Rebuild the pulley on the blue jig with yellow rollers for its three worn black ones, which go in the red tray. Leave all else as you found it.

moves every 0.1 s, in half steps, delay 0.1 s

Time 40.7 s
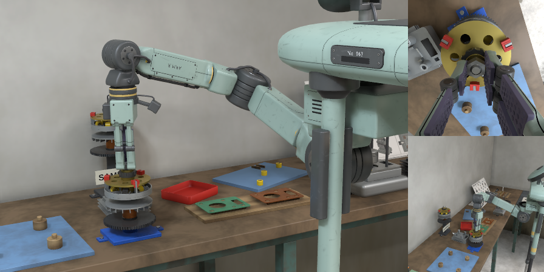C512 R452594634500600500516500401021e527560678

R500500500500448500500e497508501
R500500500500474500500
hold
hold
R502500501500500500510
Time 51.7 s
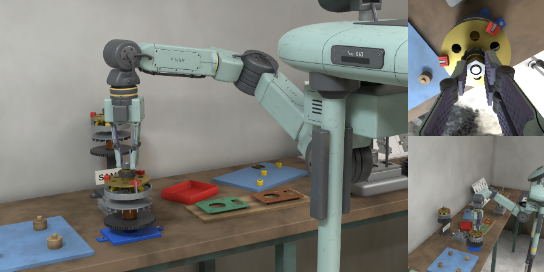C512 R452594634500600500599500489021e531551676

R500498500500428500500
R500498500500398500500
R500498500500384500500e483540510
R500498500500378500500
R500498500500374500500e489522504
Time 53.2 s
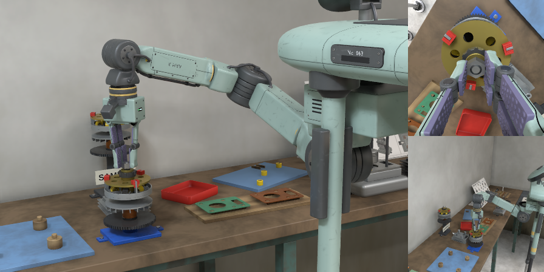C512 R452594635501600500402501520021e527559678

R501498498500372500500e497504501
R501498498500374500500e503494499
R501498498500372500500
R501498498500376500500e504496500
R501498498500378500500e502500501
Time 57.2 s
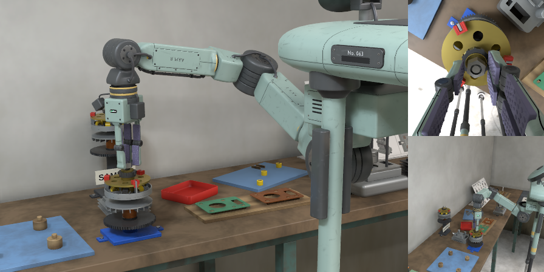C512 R452594634500600500568500574030e531551676

R500500500500618500500e498506504
R500500500500616500500e500502500
R500500500498594499500
R500500500500568500500e503492497
R500500500500538500480
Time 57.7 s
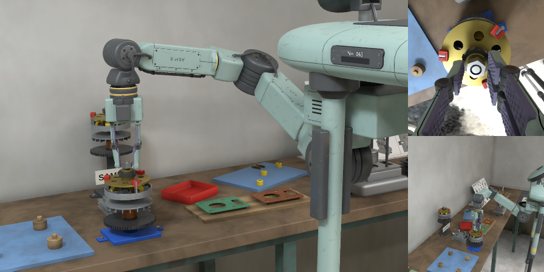C512 R452594635500600500600500495030e531550675

hold
hold
hold
hold
hold
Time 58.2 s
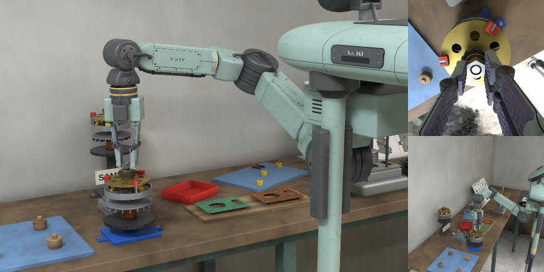C512 R452594634500600500599500488022e531550675

hold
hold
R500500500500480500500e496512505
R500498500500446500500
R500498500500412500500
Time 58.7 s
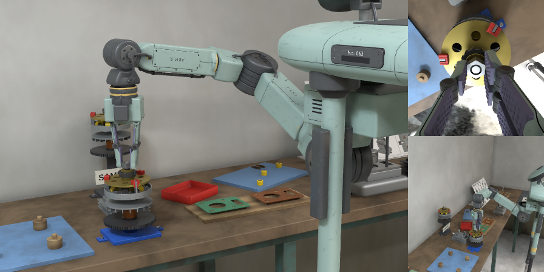C512 R452594634500600500600500505021e530552676

R500498500500392500500
R500498500500382500500
R500498500500376500500
R500498500499374502500e495514502
R500498500499374502500
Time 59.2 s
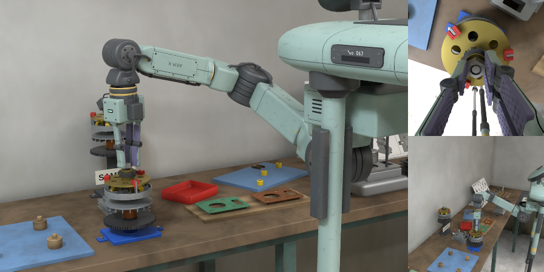C512 R452594634500600500548500588021e527559678

R500498500499374502500e500498500
R500498500499378502500e500498500
R500498500499376502500e502498501
R500498500500376500500e500500500
R500498500499376502500e498500499
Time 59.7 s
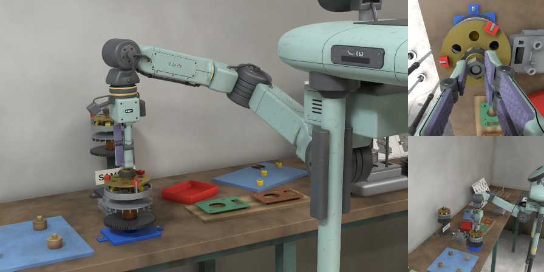C512 R452594635501600500444500583021e527559678

R500498500499374502500e502500501
R500498500500376500500
R500498500500374500500e503494499
R501498498500376500500
R501498498500378500500e503494499
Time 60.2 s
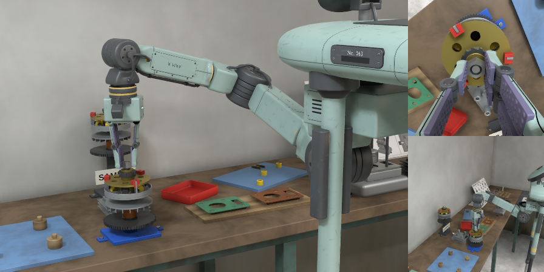C512 R452594635500600500401500488021e527559678

R501498498500380500500e503494499
R501496498500388500500
R500494500500406500500e496508500
R500496500500434500500e503494499
R500496500500460500500e508482497
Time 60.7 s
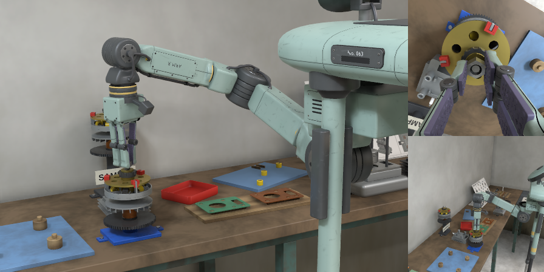C512 R452593635500600500446500416021e527559677

hold
hold
hold
R500490500
R502478501
R509466500
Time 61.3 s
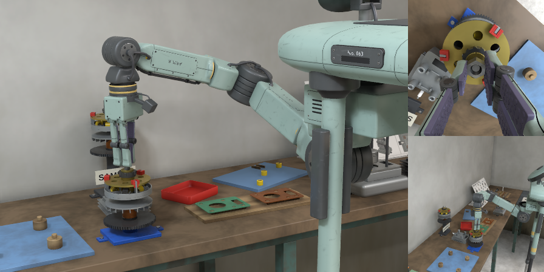C512 R452591635500600500452500412021e527557677

R522466499500502500500
R549488502500506500500
R575518503500508500500
R592548503500510500500
R600568502499512497500
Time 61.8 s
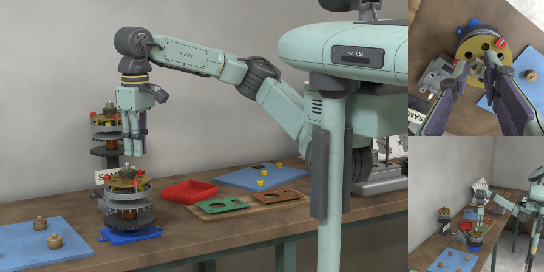C512 R464589635499600501449500414021e539557682

R596584501499510497500
R587592501499510497500
R576604501498508499500
R561608501498506499500
R544614500498504499500
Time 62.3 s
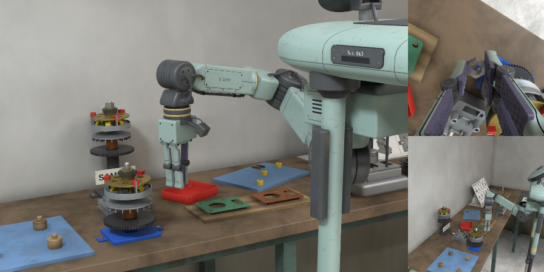C512 R486612635500600500441500419021e557569691

R528608501500504500500
R515584500
R507556499
R502534501
R499520502
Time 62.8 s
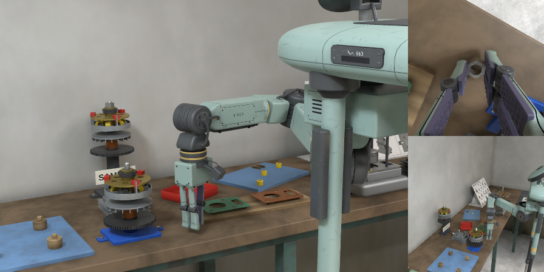C512 R491634635500600500440500420021e560579693

R500510500
hold
R500502500
hold
R500502500500500500511
hold
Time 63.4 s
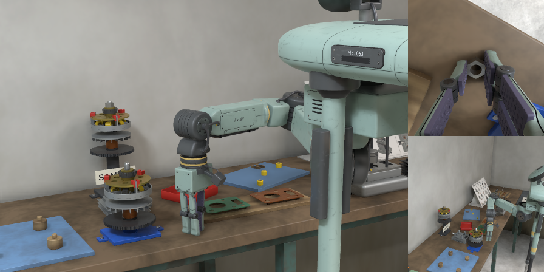C512 R491636635500600500440500420021e560579693

hold
hold
R500498500
R500484500
R498462499
